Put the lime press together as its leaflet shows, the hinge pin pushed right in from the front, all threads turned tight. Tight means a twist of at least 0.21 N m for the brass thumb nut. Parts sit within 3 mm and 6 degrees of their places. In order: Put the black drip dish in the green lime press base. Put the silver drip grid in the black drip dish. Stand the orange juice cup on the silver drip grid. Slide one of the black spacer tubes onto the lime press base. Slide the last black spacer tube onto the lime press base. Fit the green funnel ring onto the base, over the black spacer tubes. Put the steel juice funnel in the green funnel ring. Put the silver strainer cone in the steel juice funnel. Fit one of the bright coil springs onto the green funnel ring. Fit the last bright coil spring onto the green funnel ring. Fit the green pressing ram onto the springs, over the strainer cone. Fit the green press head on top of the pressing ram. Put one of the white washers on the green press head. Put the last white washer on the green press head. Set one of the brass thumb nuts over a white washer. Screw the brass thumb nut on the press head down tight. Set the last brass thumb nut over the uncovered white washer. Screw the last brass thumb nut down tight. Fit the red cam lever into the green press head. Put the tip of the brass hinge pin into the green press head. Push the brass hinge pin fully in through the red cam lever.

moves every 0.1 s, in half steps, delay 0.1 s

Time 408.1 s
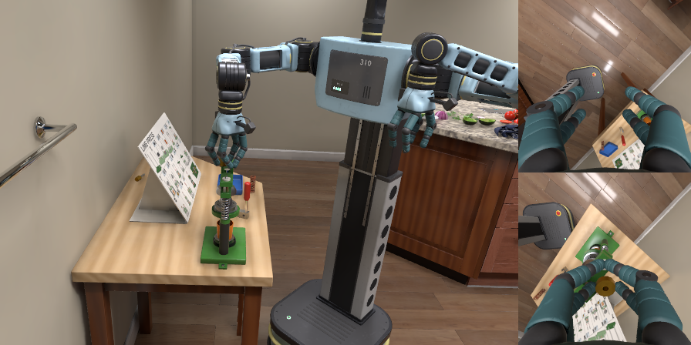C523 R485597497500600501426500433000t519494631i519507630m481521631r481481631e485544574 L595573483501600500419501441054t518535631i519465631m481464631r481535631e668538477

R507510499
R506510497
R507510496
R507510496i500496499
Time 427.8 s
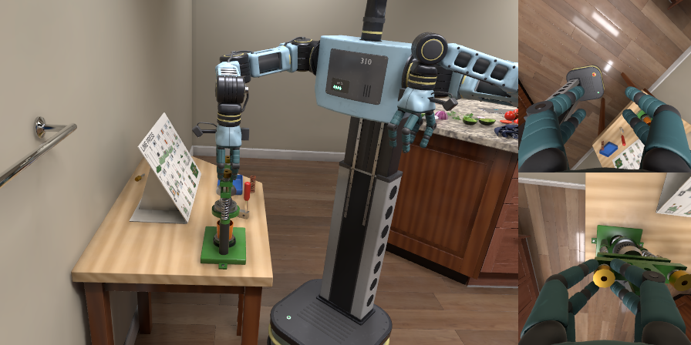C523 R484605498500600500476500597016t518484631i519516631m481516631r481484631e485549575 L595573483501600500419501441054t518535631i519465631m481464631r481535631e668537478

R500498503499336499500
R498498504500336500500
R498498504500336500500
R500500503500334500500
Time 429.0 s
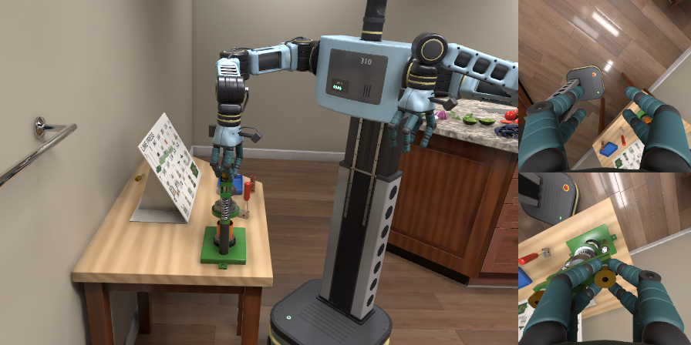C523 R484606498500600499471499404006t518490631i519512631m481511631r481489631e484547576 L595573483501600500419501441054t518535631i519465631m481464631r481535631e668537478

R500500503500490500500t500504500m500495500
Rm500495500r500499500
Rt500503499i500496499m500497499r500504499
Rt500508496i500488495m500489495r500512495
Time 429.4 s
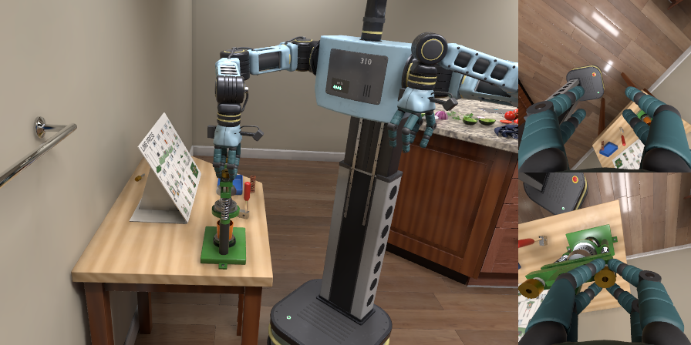C523 R484605498500600500484500401002t519493632i519512631m481509632r481489631e484547575 L595573483501600500419501441054t518535631i519465631m481464631r481535631e668537478

R501500504500508500500t500513493i500482491m500482490r500519491
R501498504500546500500t499513493i500481490m500481489r500518490
R501498504500590500500i500483491m500482490r500517491
R501496504500626500500i500484492
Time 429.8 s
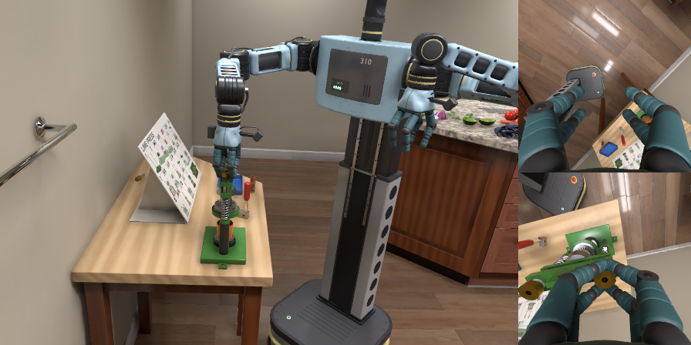C523 R484606498500600500479500402000t520499629i519507629m481505630r481495629e484547575 L595573483501600500419501441054t518535631i519465631m481464631r481535631e668537478

R501496504500644500500
R501496504499652499500
R501496504497654500500
R501496504499654501500
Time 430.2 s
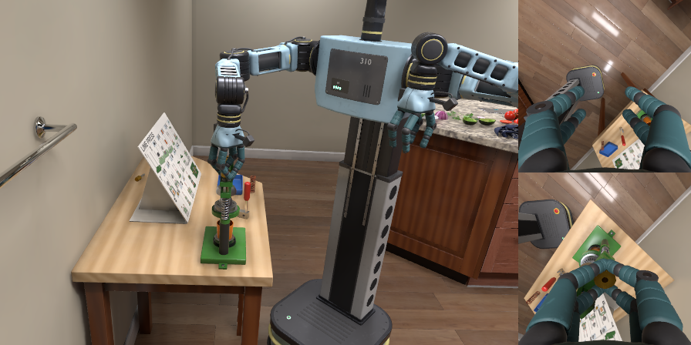C523 R484606498500600500420500440000t520499629i519506629m481505630r481495629e484547575 L595573483501600500419501441054t518535631i519465631m481464631r481535631e668537478

R500496506500654500500
R500496506500654500500
R500496506500654500500
R500496506500654500500
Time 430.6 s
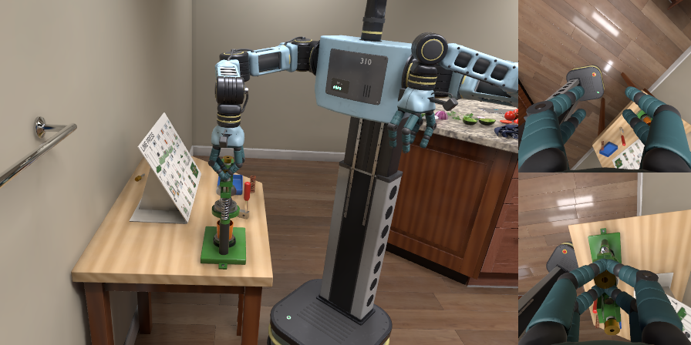C523 R484606498500600500402500518000t520499629i519506629m481504630r481495629e484548575 L595573483501600500419501441054t518535631i519465631m481464631r481535631e668537478

R501496504500654500500
R501496504499654501500
R501496504499654501500
R500496506500654500500
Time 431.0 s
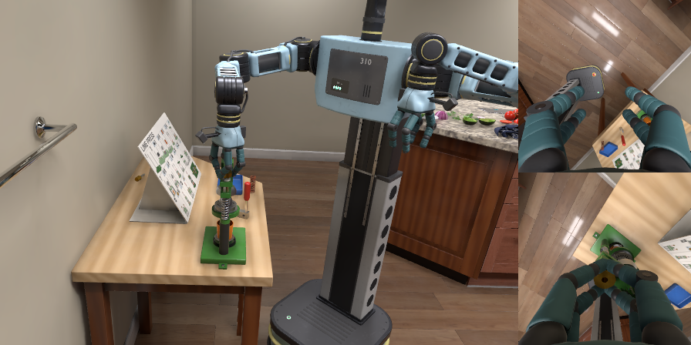C523 R484606498500600500446500584000t520499629i519506629m481504630r481495629e484549575 L595573483501600500419501441054t518535631i519465631m481464631r481535631e668537478

R500496506500654500500
R500496506500654500500
R501496504500654500500
R501496504500654500500
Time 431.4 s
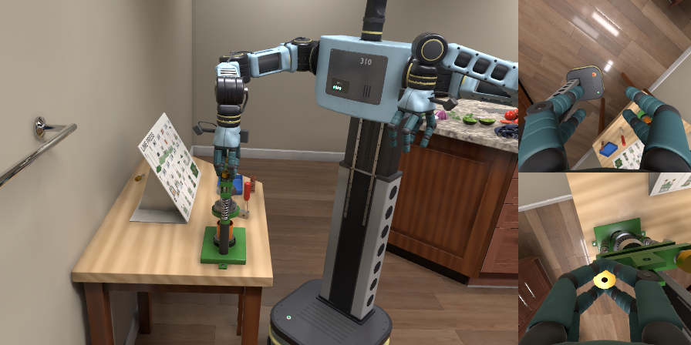C523 R484606498500600500526500597000t520499629i519506629m481504630r481495629e484550576 L595573483501600500419501441054t518535631i519465631m481464631r481535631e668537478

R501496504500654500500
R501494504500652500500
R501494504500652500500
R501494504500654500500
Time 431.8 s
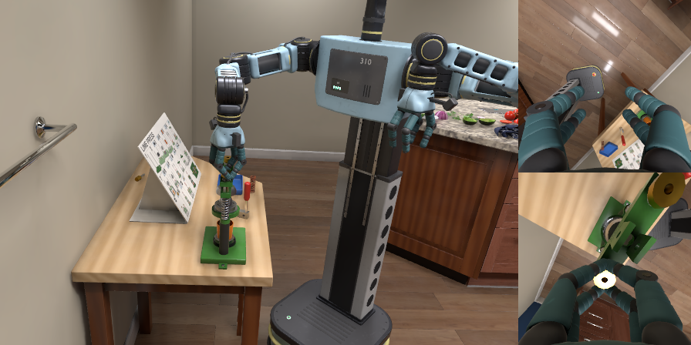C523 R484606498500600500588500547000t520499629i519506629m481504630r481495629e485551576 L595573483501600500419501441054t518535631i519465631m481464631r481535631e668537478

R501494504500654500500
R501494504500654500500
R501494504500654500500t499508496i500485492m500485492r500515492
R501494504500654500500t499503498i500491495m500491495r500510495
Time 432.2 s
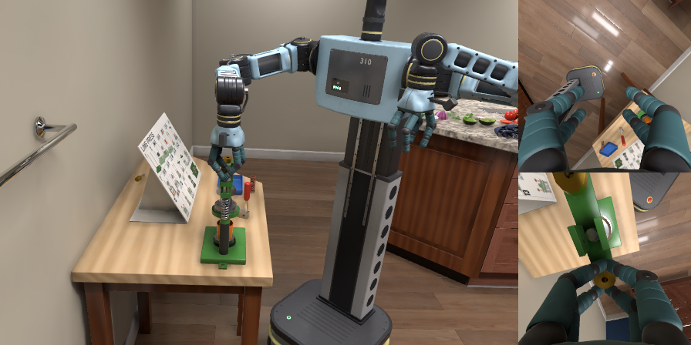C523 R484606498500600500594500467000t520499629i519506629m481504630r481495629e485552575 L595573483501600500419501441054t518535631i519465631m481464631r481535631e668537478

R501494504500646500500t499493500i500501499m500502499r500499499e507516496
R501496504500608500500t499487501i500509501m500510501r500491501
Rt499487502i500510502m500510501r500490502
Rt499489502i500510502m500510501r500490502
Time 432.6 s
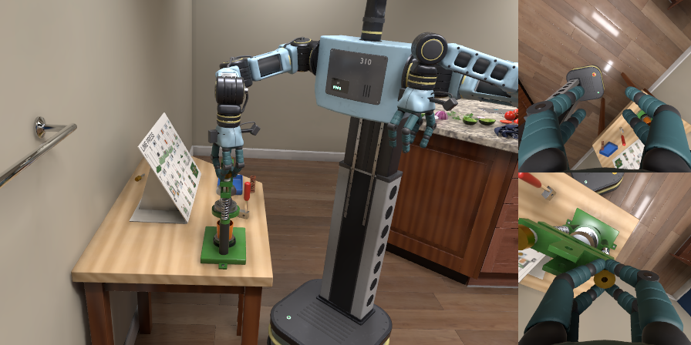C523 R484606498500600500544500410000t519492629i519508629m481508630r481492630e486554575 L595573483501600500419501441054t518535631i519465631m481464631r481535631e668537478

Rt499496501i500507502m500505501r500492501
Rt499500500i500502500m500501500r500496500
R498500504t500501500i500499500r500501500
R498498504499492501500
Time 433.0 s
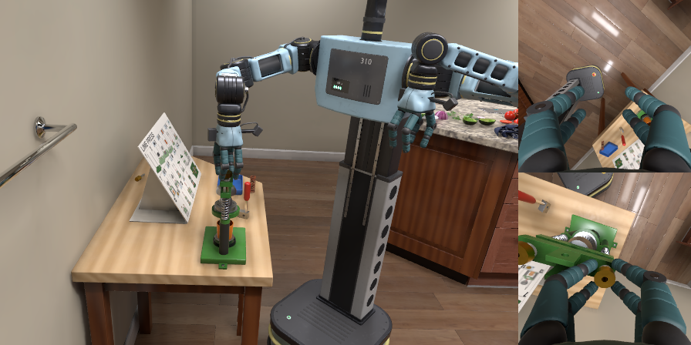C523 R484606498500600500534500406018t518483631i519518631m481517631r481482631e486554575 L595573483501600500419501441054t518535631i519465631m481464631r481535631e668537478

R500498506499452501500
R501498504500404500500i500499500
R501498504500364500500
R501500501500344500500
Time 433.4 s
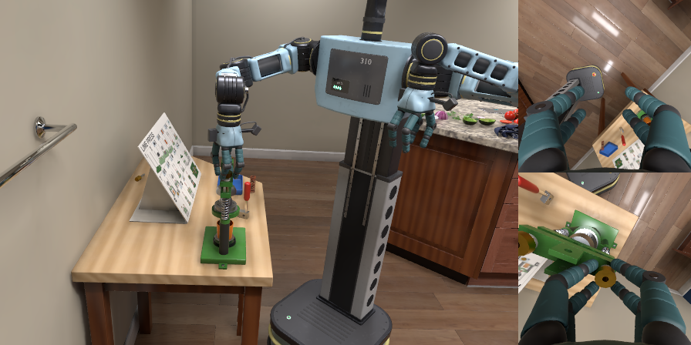C523 R484606499500600500551500414016t518484631i519516631m481516631r481484631e485554575 L595573483501600500419501441054t518535631i519465631m481464631r481535631e668537478

R500500503500338500500
R500498503500336500500
R500498503500336500500
R500498503500334500500
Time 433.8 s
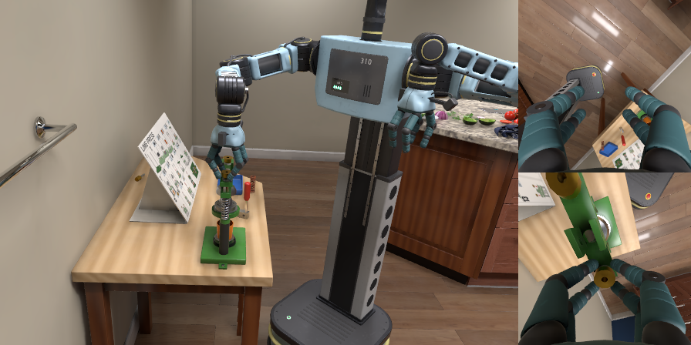C523 R484606498500600500598500481015t518484631i519516631m481516631r481484631e485552575 L595573483501600500419501441054t518535631i519465631m481464631r481535631e668537478

R500498503500334500500
R501500504500334500500
R501500504500336500500
R500500503500336500500
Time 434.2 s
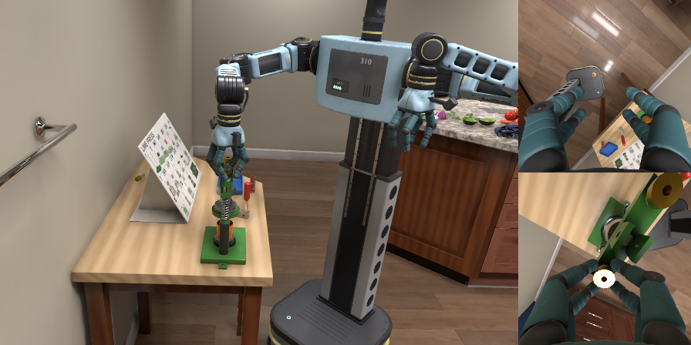C523 R484606498500600500576500565015t518484631i519516631m481516631r481484631e485551575 L595573483501600500419501441054t518535631i519465631m481464631r481535631e668537478

R500498503500336500500
R500498503500334500500
R500498503500334500500
R498500504500334500500
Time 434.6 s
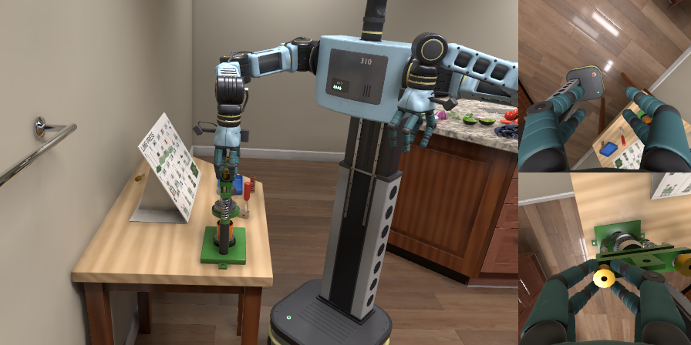C523 R484606498500600500499500600015t518484631i519515631m481516631r481484631e485550575 L595573483501600500419501441054t518535631i519465631m481464631r481535631e668537478

R500500503500334500500
R501498504499336499500
R501498504499336499500
R498498504500336500500
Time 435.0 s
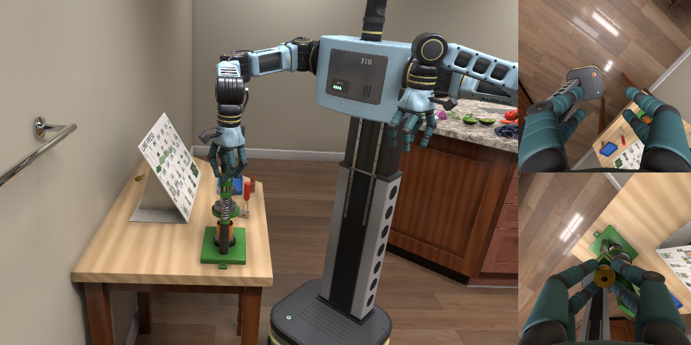C523 R484606498500600500421500562015t518484631i519515631m481516631r481484631e484548575 L595573483501600500419501441054t518535631i519465631m481464631r481535631e668537478

R498500504500334500500
R500500503500334500500
R500500503500334500500
R500498503500336500500t500505500i500495500m500496500r500505500
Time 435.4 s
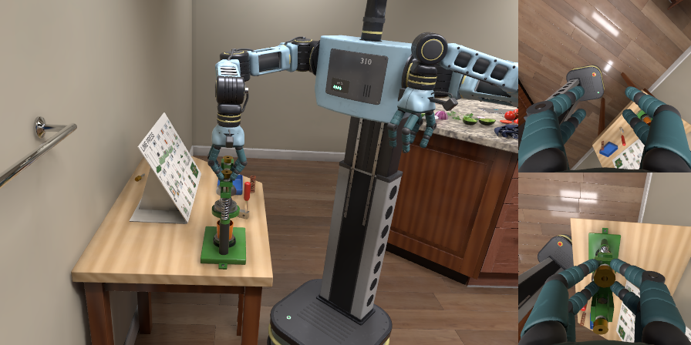C523 R484606498500600500402500478015t518484631i519515631m481516631r481484631e484548575 L595573483501600500419501441054t518535631i519465631m481464631r481535631e668537478

R500498503500336500500
R500498503500344500500t500505500i500495500m500496500r500505500
R500500503500384500500t500505500i500495500m500496500r500506500
R501500504500432500500t500505500i500499500m500496500r500501500
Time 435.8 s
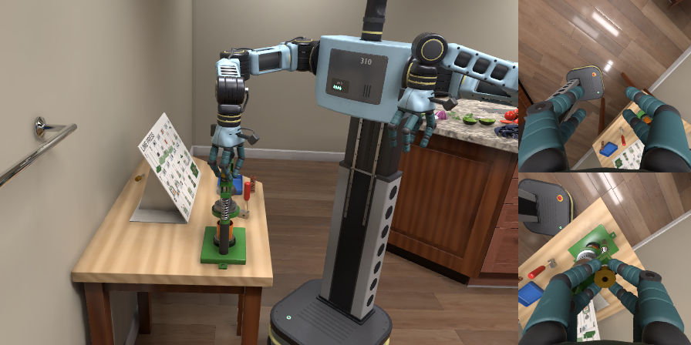C523 R484606498500600500455500411007t518489631i519512632m481512631r481488631e484547575 L595573483501600500419501441054t518535631i519465631m481464631r481535631e668537478

Rt500505500m500496500
Rt500504500m500495500
Rm500495500
Rt500503498i500495498m500496498r500504498
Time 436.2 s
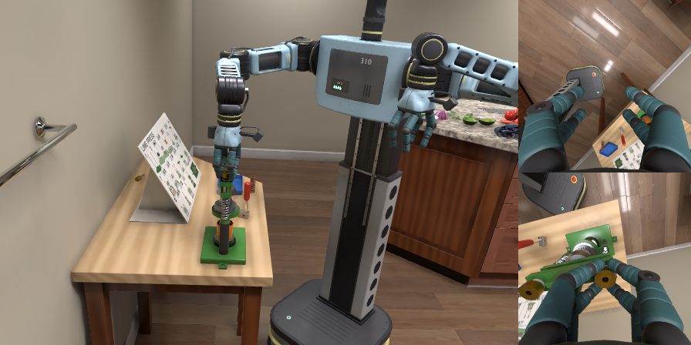C523 R484606498500600500483500402002t519494632i519511632m481510631r481490632e484547575 L595573483501600500419501441054t518535631i519465631m481464631r481535631e668537478

R500500503500508500500t500509496i500485494m500487494r500514494
R500500503500546500500t500518490i500473485m500474484r500527485
R500498503500590500500t499524484i500465475m500465474r500534476
R501496504500626500500t499522484i500466473m500466473r500534474
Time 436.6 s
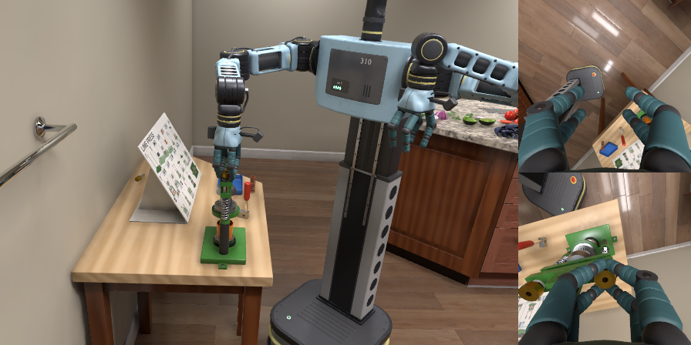C523 R484606498500600500478500403000t520498630i519506630m481506630r481495630e484547575 L595573483501600500419501441054t518535631i519465631m481464631r481535631e668537478

R501496504499644499500t498522484i500464471m500468473r500533473
R501496504500650500500i500463470m500468473r500535471
R501496504500652500500i500462469
R501496504500652500500
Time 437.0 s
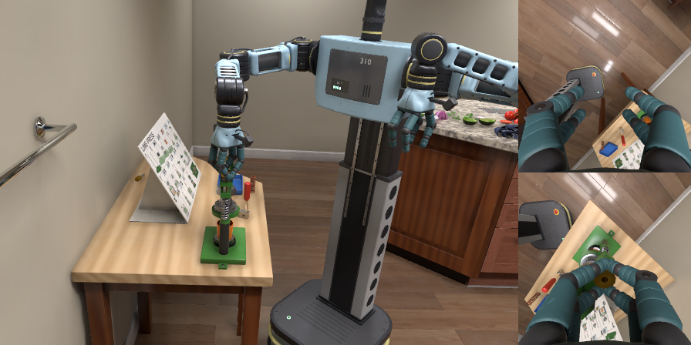C523 R484606498500600500420500440000t521501628i519507630m481501628r481496630e484547575 L595573483501600500419501441054t518535631i519465631m481464631r481535631e668537478

R501496504499654501500
R501496504499654501500r500536470
R501496504499654501500
R500496503500654500500
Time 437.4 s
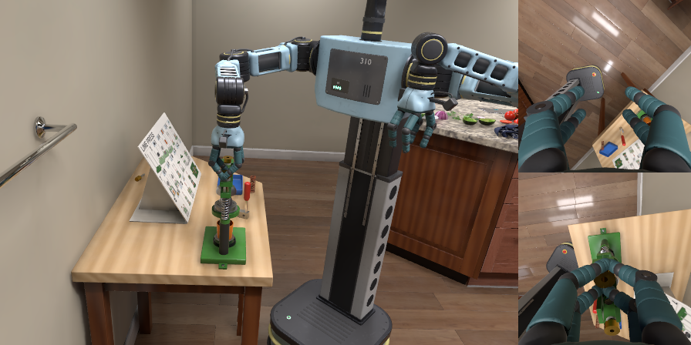C523 R484606498500600500402500518000t521502627i519507631m481501628r481495630e484548575 L595573483501600500419501441054t518535631i519465631m481464631r481535631e668537478

R500496503500654500500r500537469
R500496503500654500500
R500496503500652500500i500460467
R498496504500652500500
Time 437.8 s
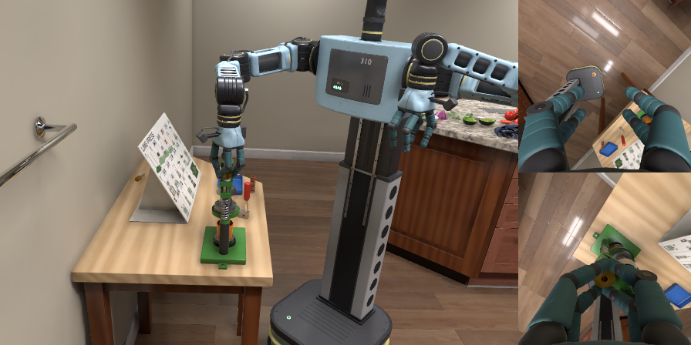C523 R484606498500600500447500584000t521502627i519509632m481500628r481494631e484549575 L595573483501600500419501441054t518535631i519465631m481464631r481535631e668537478

R498496504500652500500r500538467
R498496504500654500500r500538468
R498496504500654500500
R498496504500654500500
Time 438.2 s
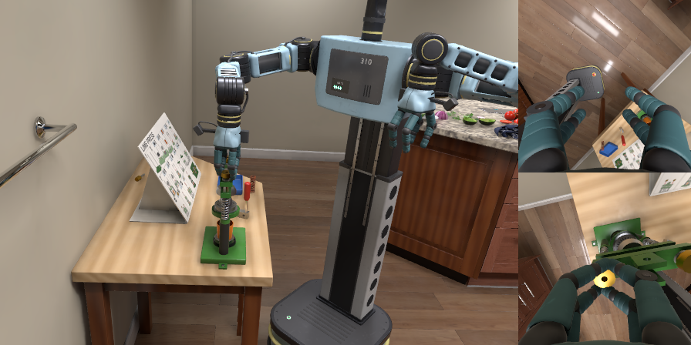C523 R485606498500600500525500597000t521502627i519509632m481500627r481494631e484550575 L595573483501600500419501441054t518535631i519465631m481464631r481535631e668537478

R498496504500654500500r500539467
R500496506500654500500
R500496506500654500500
R500496506500654500500r500540466
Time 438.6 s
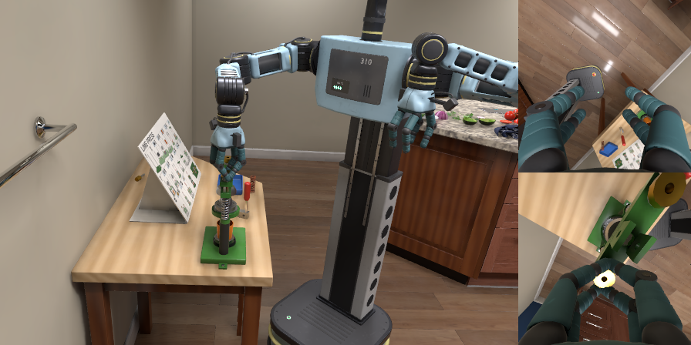C523 R485606498500600500588500547000t521502627i519509632m481499627r481492632e485551575 L595573483501600500419501441054t518535631i519465631m481464631r481535631e668537478

R500496506500652500500
R500496506500652500500
R500496506500652500500
R501496507500654500500
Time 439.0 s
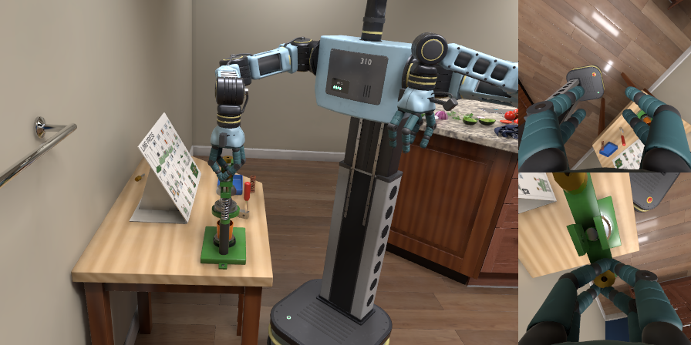C523 R484606498500600500595500468000t521502627i519509632m481499627r481492632e485552575 L595573483501600500419501441054t518535631i519465631m481464631r481535631e668537478

R501496507500646500500e506516497
R501496507500608500500
R501496507500564500500
hold
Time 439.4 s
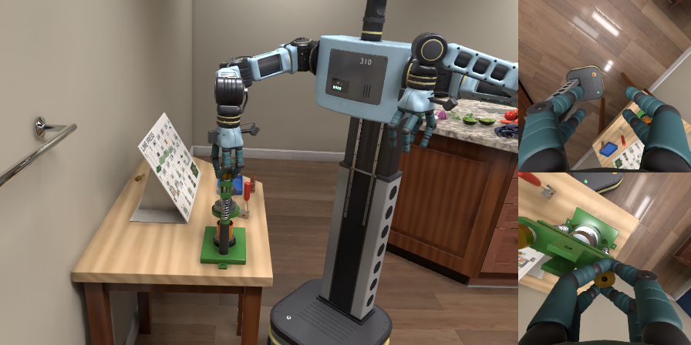C523 R484606498500600500545500411000t521502627i519509632m481499627r481492632e485554575 L595573483501600500419501441054t518535631i519465631m481464631r481535631e668537478

Ri500459466
hold
hold
R501498504
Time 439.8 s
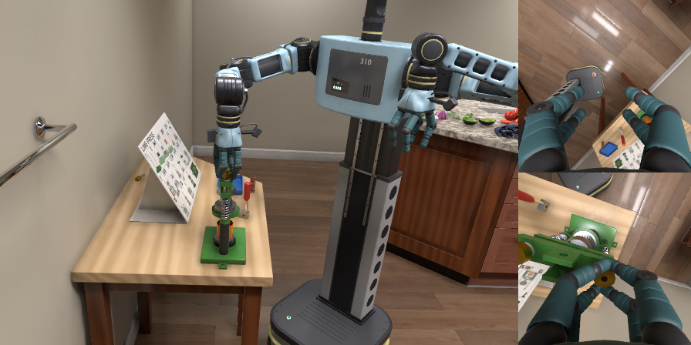C523 R484606498500600500534500406000t521502627i519509632m481499627r481492632e486554575 L595573483501600500419501441054t518535631i519465631m481464631r481535631e668537478

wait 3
Rm500470475r500540467
Rt498515490i500465474m500477482r500534474
Rt498499499i500484490m500495496r500515490
Rt498484503i500504498m500514503r500496498
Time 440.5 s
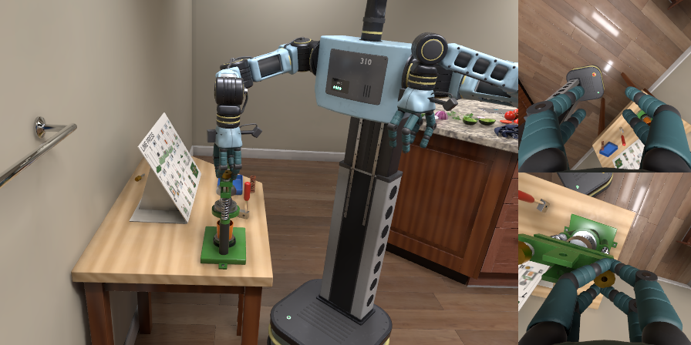C523 R484606498500600500534500406000t521502627i519509632m481499627r481492632e486554575 L595573483501600500419501441054t518535631i519465631m481464631r481535631e668537478

Rt498481504i500508500m500518504r500491500
Rt498481504i500512501m500521504r500488501
Rt499488502i500509501m500516503r500491501
Rt499496501i500503501m500508502r500497501
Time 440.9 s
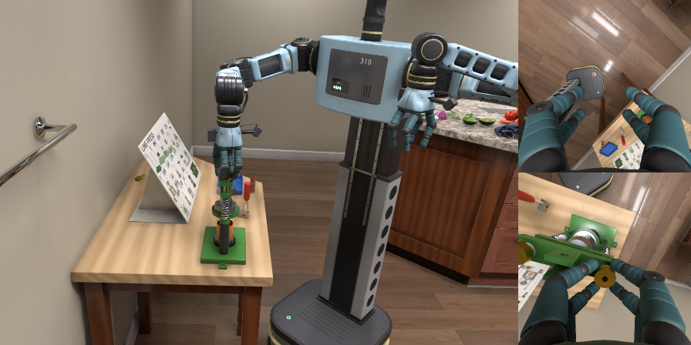C523 R484606498500600500534500406017t519484630i519517631m481517630r481484631e486554575 L595573483501600500419501441054t518535631i519465631m481464631r481535631e668537478

Rt499498501i500499500m500499500
Rt500500501m500496500r500501500
Rt500501501
R500500506t500501501i500498500m500497500r500501500
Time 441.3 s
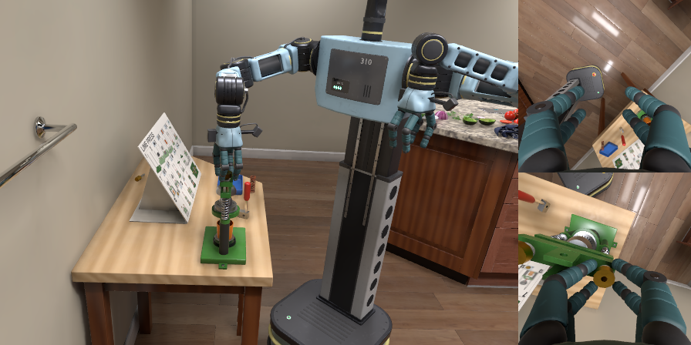C523 R484606498500600500534500406019t518483631i519518631m481519631r481482632e486554575 L595573483501600500419501441054t518535631i519465631m481464631r481535631e668537478

R501500504500498500500r500501500
R501500504499462501500t500501501m500498500r500502500
R501498504497416500500t500501500
R501496504497376500500
